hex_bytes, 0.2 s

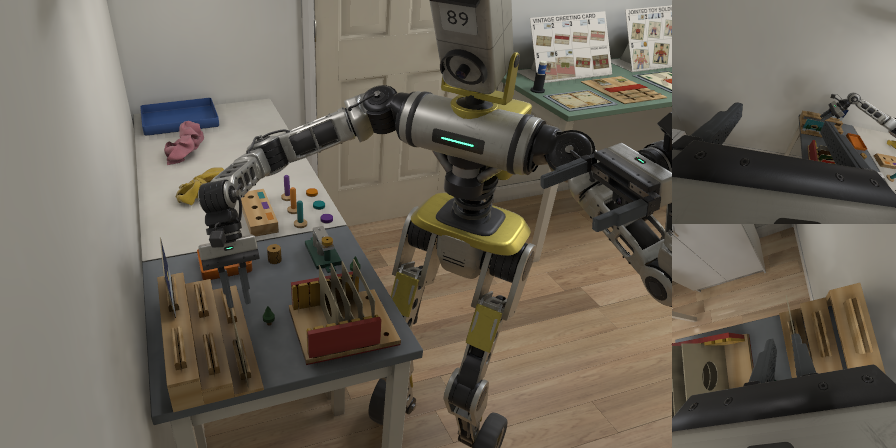R -195 750 858, 18 86 -47, -95 3 -31, 23. L 342 420 696, -93 23 -29, -30 -1 95, 110. Base. Camera 919, 0 55 83, 100 0 0

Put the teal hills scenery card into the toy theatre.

7E588585A800800800CA9800800800800800800000800800800
